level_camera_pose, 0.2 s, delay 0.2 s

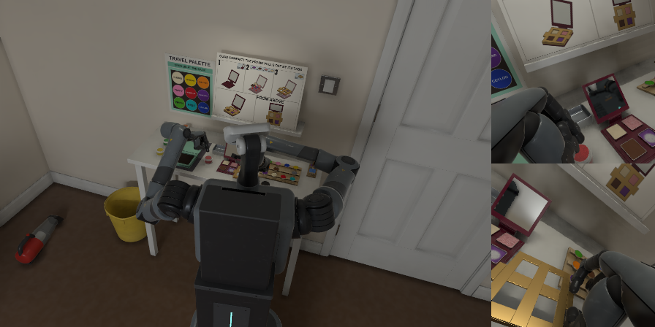R 113 967 1181, 1 100 6, 44 -6 89, 9, tips 17 28 107, 25 63 110, 6 45 63, -14 43 56. L -131 938 1316, 44 90 -3, -39 16 -91, 0, tips 23 -44 81, 23 -47 123, 6 -44 75, -13 -40 67. Base. Camera 1021, 4 61 79, 100 -6 0
R528742545501600506544494589009t500500500i500500500m500500500r500500500 L467735579544590497461516409000t500500500i500500500m500500500r500500500 B500500500

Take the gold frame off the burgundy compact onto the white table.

R529750546495599515549489587000t502507498i499490494 Li500499500r501500500
